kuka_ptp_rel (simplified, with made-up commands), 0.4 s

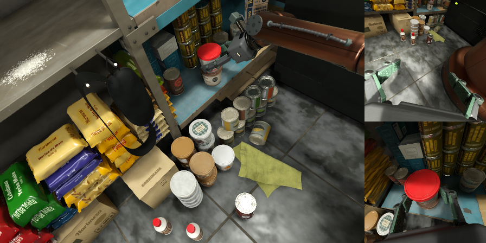R joints 3 30 52 71 70 -35 137, 387 -878 271, 68 -41 -60, -52 -86 0, 71. L joints 14 36 -21 123 70 -71 114, 444 82 318, -10 -76 -64, -99 14 -2, 138. Torso joints 28. Camera 407 -249 839, 14 -56 -82, -98 6 -21

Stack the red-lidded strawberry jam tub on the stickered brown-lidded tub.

R: PTP_REL {A1 0.04, A2 0.11, A3 0.04, A4 0.00, A5 -0.08, A6 -0.09, A7 0.12}
R: GRIP(66.5)
